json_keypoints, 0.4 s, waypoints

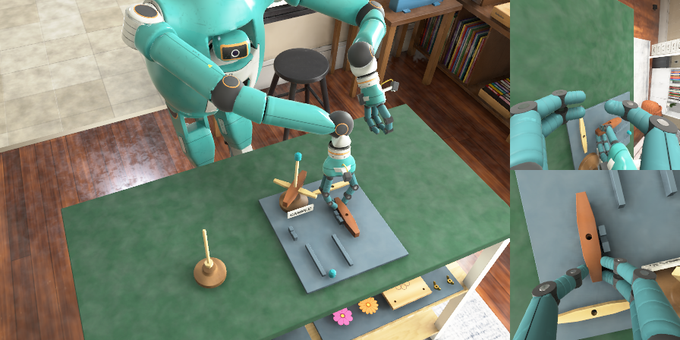R 633 2 832, 31 -14 -94, -43 -90 -1, 15, tips 0 -16 146, 12 16 147, -12 16 147. L 588 205 945, 61 -3 -79, 73 -34 59, 24, tips 0 21 130, 12 -20 131, -12 -20 131. Base. Camera 1143 -679 1864, -54 40 -74, 60 80 0
{"right": {"points": [595.3, 18.7, 944.3, 640.3, 17.7, 831.7, 625.3, -14.1, 831.5], "thumb": [0.0, -16.5, 146.0], "index": [11.5, 15.9, 147.3], "middle": [-11.5, 15.7, 147.3]}, "left": {"points": [513.8, 209.1, 1039.8, 603.6, 197.5, 958.1, 571.4, 212.4, 932.3], "thumb": [0.0, 20.9, 129.7], "index": [11.5, -20.0, 130.8], "middle": [-11.5, -20.0, 130.8]}, "base": [0.0, 0.0, 0.000]}

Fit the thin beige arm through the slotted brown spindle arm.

{"right": {"points": [595.4, 18.6, 947.3, 637.2, 10.9, 834.6, 628.6, -7.4, 834.5], "thumb": [0.0, 5.5, 135.0], "index": [11.5, -2.2, 139.8], "middle": [-11.5, -1.8, 139.8]}, "left": {"points": [513.7, 208.6, 1039.9, 603.7, 197.5, 958.4, 571.4, 212.3, 932.5], "thumb": [0.0, 21.0, 130.3], "index": [11.5, -20.0, 131.3], "middle": [-11.5, -20.0, 131.3]}, "base": [0.0, -0.2, 0.000]}
